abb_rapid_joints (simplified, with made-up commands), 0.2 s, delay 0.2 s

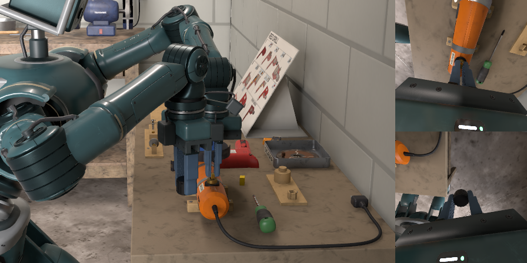R joints 115 73 -88 123 -69 107 -150, 335 -303 966, 1 0 -100, 39 -92 0, 30. L joints 118 4 -106 92 118 -78 -4, 390 -56 903, 0 1 -100, 100 8 0, 6. Torso joints 254. Base. Camera 337 -1363 1367, 2 96 -28, 100 -1 1
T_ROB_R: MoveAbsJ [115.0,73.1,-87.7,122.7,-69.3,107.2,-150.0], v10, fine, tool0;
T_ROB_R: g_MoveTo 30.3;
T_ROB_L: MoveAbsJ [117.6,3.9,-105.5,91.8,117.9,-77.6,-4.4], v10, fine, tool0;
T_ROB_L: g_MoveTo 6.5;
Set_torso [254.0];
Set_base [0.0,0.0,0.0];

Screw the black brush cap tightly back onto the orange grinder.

T_ROB_R: g_MoveTo 0.0;
T_ROB_L: MoveAbsJ [117.4,3.8,-105.7,91.8,117.6,-77.3,-4.4], v10, fine, tool0;
T_ROB_L: g_MoveTo 22.5;
